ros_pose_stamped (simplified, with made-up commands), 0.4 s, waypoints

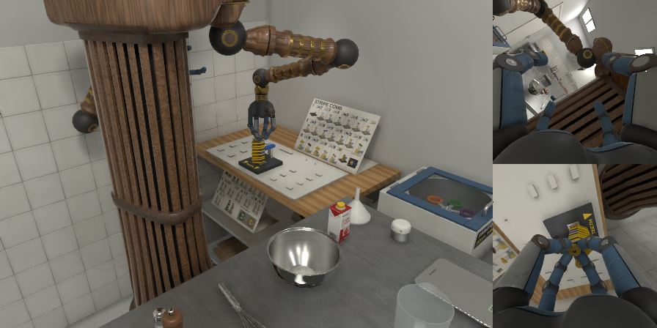R 451 -164 1040, 0 1 -100, -9 100 1, 22, tips 0 -22 179, 21 0 179, 1 19 179, -20 -1 178. L 258 93 1385, -25 -92 30, 38 19 90, 138, tips 0 79 179, 78 0 179, 0 -79 179, -78 0 179. Base. Camera -1031 -998 1714, 76 48 -44, 52 -85 -2
right_pose: {position: {x: 0.4509, y: -0.1643, z: 1.0398}, orientation: {x: 0.047, y: -0.999, z: -0.003, w: 0.002}}
right_gripper: {position: 0.0216}
right_thumb: {thumb_x: 0.0000, thumb_y: -0.0220, thumb_z: 0.1788}
right_index: {index_x: 0.0209, index_y: -0.0002, index_z: 0.1789}
right_middle: {middle_x: 0.0005, middle_y: 0.0191, middle_z: 0.1787}
right_ring: {ring_x: -0.0199, ring_y: -0.0007, ring_z: 0.1784}
left_pose: {position: {x: 0.2579, y: 0.0927, z: 1.3852}, orientation: {x: 0.591, y: 0.017, z: -0.235, w: 0.772}}
left_gripper: {position: 0.1379}
left_thumb: {thumb_x: 0.0000, thumb_y: 0.0789, thumb_z: 0.1790}
left_index: {index_x: 0.0782, index_y: 0.0000, index_z: 0.1787}
left_middle: {middle_x: 0.0000, middle_y: -0.0786, middle_z: 0.1789}
left_ring: {ring_x: -0.0782, ring_y: 0.0000, ring_z: 0.1787}
base: {forward: 0.0000, left: 0.0000, turn_left: 0.000}

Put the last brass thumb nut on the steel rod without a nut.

right_pose: {position: {x: 0.4504, y: -0.1645, z: 1.0394}, orientation: {x: 0.049, y: -0.999, z: -0.003, w: 0.002}}
right_gripper: {position: 0.0299}
right_thumb: {thumb_x: 0.0000, thumb_y: -0.0261, thumb_z: 0.1787}
right_index: {index_x: 0.0248, index_y: -0.0002, index_z: 0.1790}
right_middle: {middle_x: -0.0004, middle_y: 0.0240, middle_z: 0.1785}
right_ring: {ring_x: -0.0237, ring_y: -0.0007, ring_z: 0.1783}
left_pose: {position: {x: 0.2579, y: 0.0930, z: 1.3851}, orientation: {x: 0.591, y: 0.017, z: -0.235, w: 0.772}}
left_gripper: {position: 0.1374}
left_thumb: {thumb_x: 0.0000, thumb_y: 0.0786, thumb_z: 0.1790}
left_index: {index_x: 0.0786, index_y: 0.0000, index_z: 0.1787}
left_middle: {middle_x: 0.0000, middle_y: -0.0785, middle_z: 0.1787}
left_ring: {ring_x: -0.0786, ring_y: 0.0000, ring_z: 0.1787}
base: {forward: -0.0007, left: 0.0001, turn_left: 0.000}
